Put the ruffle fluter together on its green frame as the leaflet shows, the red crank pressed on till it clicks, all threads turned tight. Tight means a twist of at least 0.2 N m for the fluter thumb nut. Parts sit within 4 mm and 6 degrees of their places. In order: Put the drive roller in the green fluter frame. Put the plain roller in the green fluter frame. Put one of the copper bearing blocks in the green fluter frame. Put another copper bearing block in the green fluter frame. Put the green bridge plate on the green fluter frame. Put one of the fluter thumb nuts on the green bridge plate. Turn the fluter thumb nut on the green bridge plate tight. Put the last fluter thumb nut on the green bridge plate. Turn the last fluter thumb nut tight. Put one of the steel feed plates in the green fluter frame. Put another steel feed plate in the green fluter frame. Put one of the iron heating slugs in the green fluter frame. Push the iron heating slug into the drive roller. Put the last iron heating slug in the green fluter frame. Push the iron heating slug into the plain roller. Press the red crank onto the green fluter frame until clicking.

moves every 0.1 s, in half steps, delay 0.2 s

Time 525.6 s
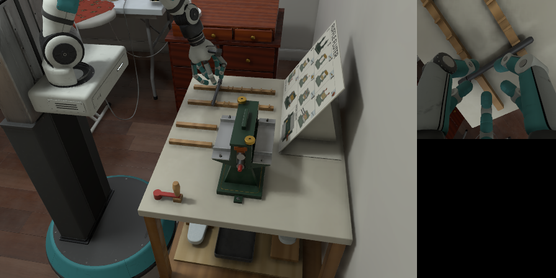C542 R496689549532595494407532518043t500470647i529491647m518524647r483524646l472491646e418549526

R513544494
R512536496500502500500
R510526497
R503512497
hold
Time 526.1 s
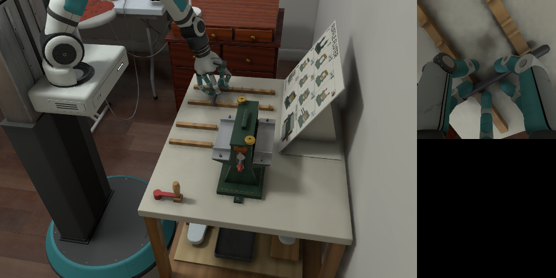C542 R500700548531595493407532519043t500470647i529491647m518524647r483524646l472491646e428556530

Rr499501501
hold
Rt500503500i497501500m498498500r501499500l502500500
Rt500505500i495502500m497496500r503496500l504501500
Rt500505500i495502500m497496500
Rt500505500i494502500m497496500r503496500l504501500
Rt500505500i494501500m497496500r503496500l504501500
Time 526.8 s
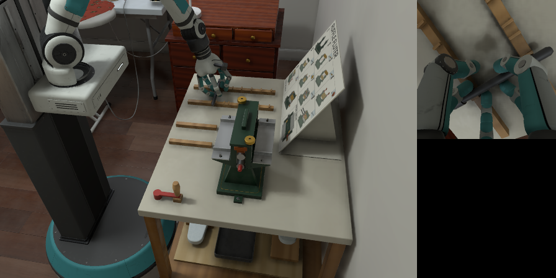C542 R500700548532595493407532519039t500473647i527492647m516522647r484523646l473491646e428556530

Rt500505500i494502500m497496500r503496500l504501501
Rt500505500i494502500m500500499r499500500l504501501
Rt500505500i494502499r499501499l505502500
Rt500505500i493503499m501500499l506502499
Rt500505500i494503499l506502499
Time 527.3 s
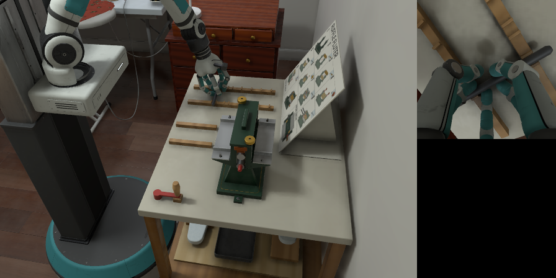C542 R500700548531595493407532519028t500481647i519493648m514519647r486519647l479493647e428556530

R498498499t500505500i494503500l505502500
Rt500505500i494503499l505502500
Rt500505500i493503499l505502500
Rt500506499i492504500m500499500l506503499
Rt500507499i491504500l507503499
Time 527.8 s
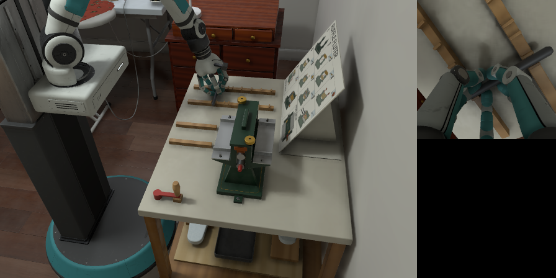C542 R500700548532595493407532519026t500488647i512495648m514520647r485521646l486495647e428556530

Rm500499500l507503499
Rr499499500l509503501
Rt500506497i490503495m498495498r502496499l508503497
Rt500507496i489503494m497494497r502495498l508502493
hold
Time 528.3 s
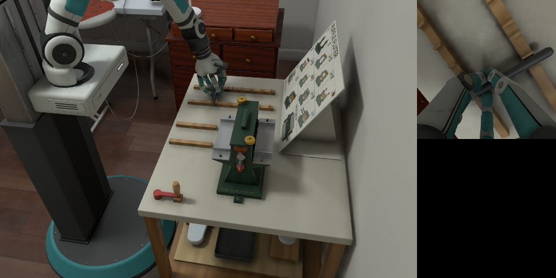C542 R500700548532595493407532519025t500491649i510497652m514521647r485522647l489497651e428556530

Rt500506496i490504495l507502494
Rt500505496m498495498l507502495
hold
Ri491504495l507503496
Rl506503496
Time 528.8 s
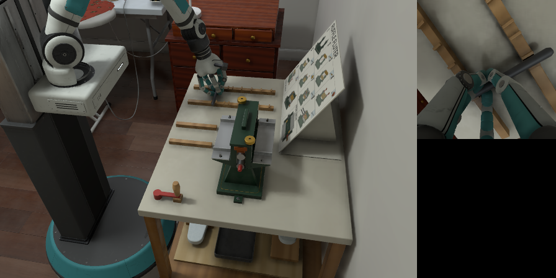C542 R500700548532595493407532519023t500492648i509497651m513521646r486521646l489497648e428556530

Rt500505497
hold
Ri492505495
hold
Rt500504497
Ri492505496
Rl505503496
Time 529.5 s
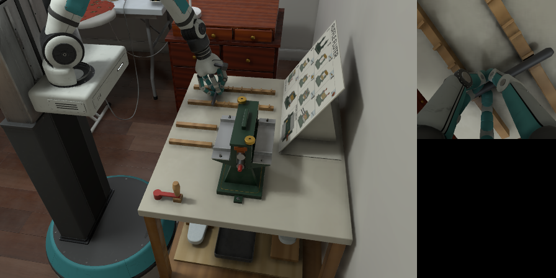C542 R500700548532595493407532519023t500492647i509498650m513521646r486521646l489497648e428556530

Ri493505496
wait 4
Rt500504497i493506496
Ri494506496
hold
Rt500503498l505504497
hold
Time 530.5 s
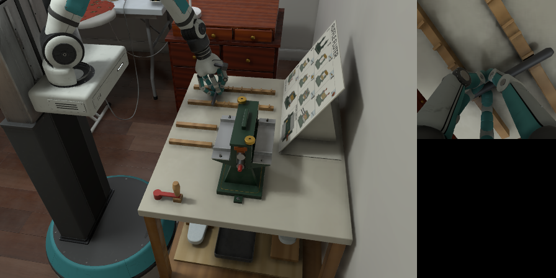C542 R500700548532595493407532519023t500491646i509498650m513521646r486521646l489497647e428556530

Rl504504497
hold
Ri494506497
R496494499
R496490499
R498484499
R498480499t500503498
R498480499r502495498
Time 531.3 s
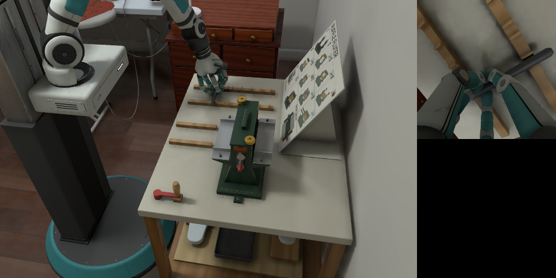C542 R500699548532595493407532519024t500491645i509498650m513521647r486522646l489497647e427555529

Ri495506496
hold
Ri495506497
hold
hold
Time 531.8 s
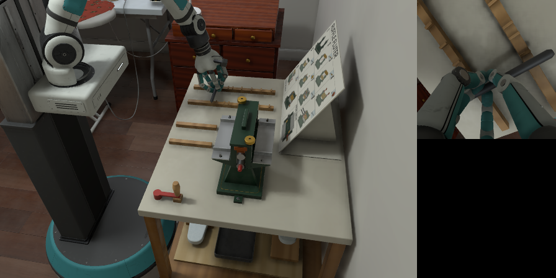C542 R500697548532595493407532519024t500491645i509499650m513522647r486522646l489497647e426554529

hold
Rl504503498
hold
hold
hold
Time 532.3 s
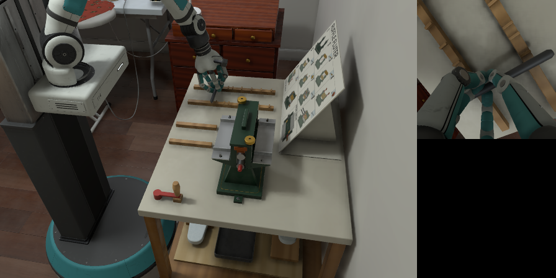C542 R500697548532595493407532519024t500491645i509499650m513522647r486522646l489497647e426554529

hold
hold
hold
hold
hold
hold
hold
Rt500502498
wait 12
Ri494505496
hold
hold
hold
hold
hold
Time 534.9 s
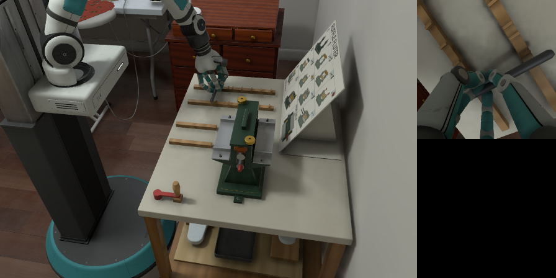C542 R500697548532595493407532519024t500491644i509499650m513522647r486522647l489497647e426554529

hold
hold
hold
hold
hold
hold
hold
hold
Ri495505497
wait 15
Ri494505497
hold
R502490494
R512472483501500498500
R526454467501500496500
R541444449502500494500
R552442436500500494500
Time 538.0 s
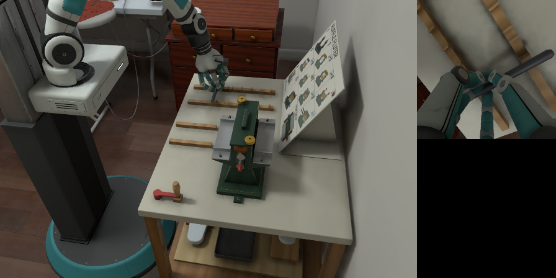C542 R501694547532595493407533519024t500491644i509499650m513522647r486522647l489497647e425553527

R557444427499500491500
R559448423499500491500
R558452419498500493500i494505496
R556458418498498493500
R550468422498498493500
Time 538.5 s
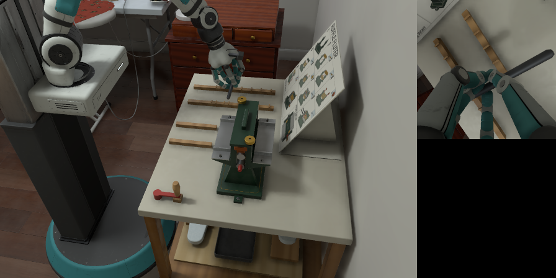C542 R516680529538592494410538519024t500491644i509499650m513522647r486522647l489497647e421550518

R540476427498498495500
R530482438497498497500
R518484449
R504490459499500497500
R497496471
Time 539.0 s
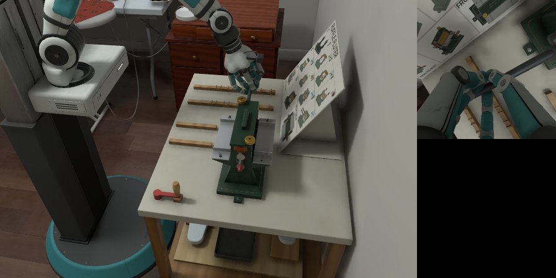C542 R529672509542591493411543517024t500491644i509499650m513522647r486522647l489497647e424551511

R496498486
hold
hold
R496496499
hold
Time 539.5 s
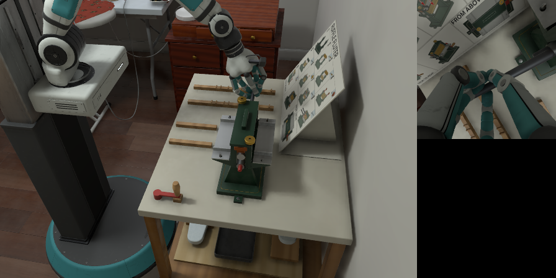C542 R530671502543590493411543516024t500491644i509499650m513522647r486522647l489497647e424550509

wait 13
Ri495505497
hold
hold
R495498496
R494500494
R493498489
R494498487
R495496485
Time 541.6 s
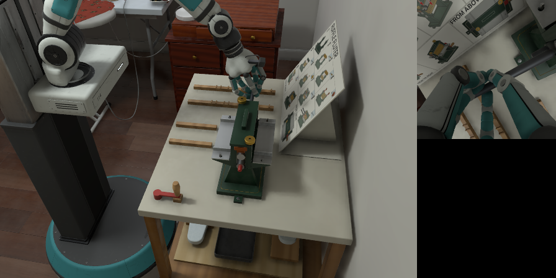C542 R529672502543590493411544516024t500491644i509499650m513522647r486522647l489497647e423550508

R493498483
R493498478
R493498477
R495496483
R498496495
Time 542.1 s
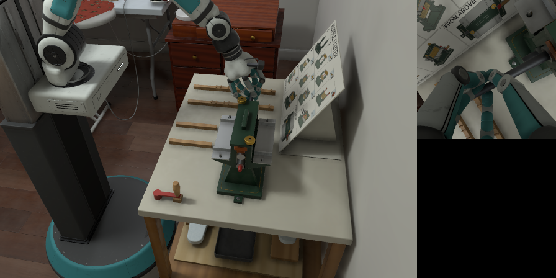C542 R528672497543590493411544516024t500491644i509499650m513522647r486522647l489497647e423550507

hold
hold
hold
hold
hold
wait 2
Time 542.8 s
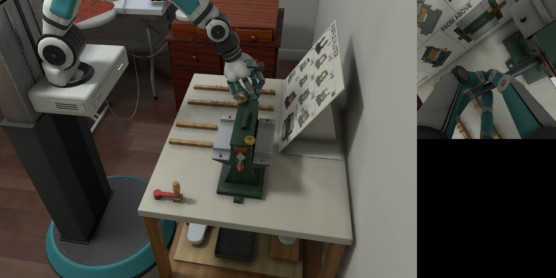C542 R528671496543590493411543516024t500491644i509499650m513522647r486522647l489497647e423550507

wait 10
Ri494505497
hold
hold
Ri494505496
hold
hold
hold
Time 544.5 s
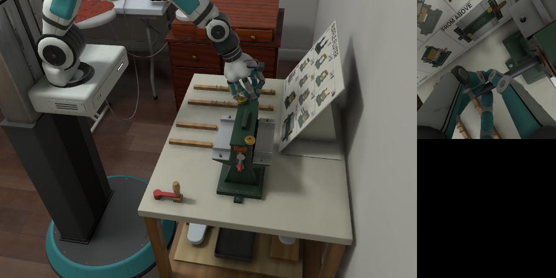C542 R528671496543590493411543516024t500491644i509499650m513522647r486522647l489497647e423550507

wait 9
R497500490496502501500
R495500483493504502500
R495500483493504502500
R495500483491502501500
R495502490491500501500
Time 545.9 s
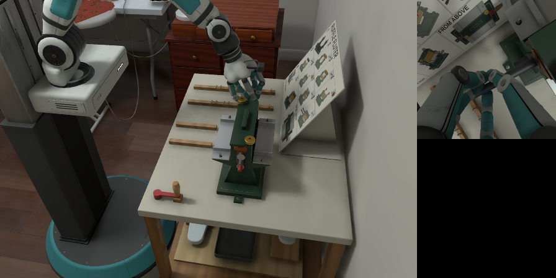C542 R528672494542590490411543516024t500491644i509499650m513522647r486522647l489497647e423550507

R495502496491500501500
hold
R498498499i495505497
hold
hold
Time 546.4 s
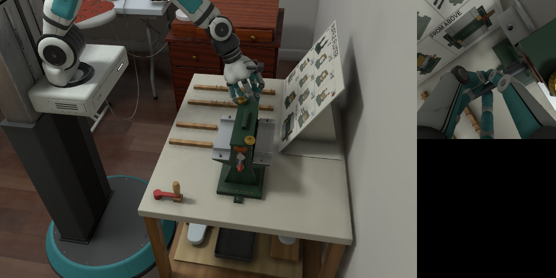C542 R527673492541590483411543514024t500491644i509498650m513522647r486522646l489498647e424551507

hold
hold
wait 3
R498498499496500501500t500501499i496505497l503503498
R497500501493500502500t500493500i504502499m500496499r500497499l496500499
R497500503t500482501i516498499m502499500r499499500l486497500
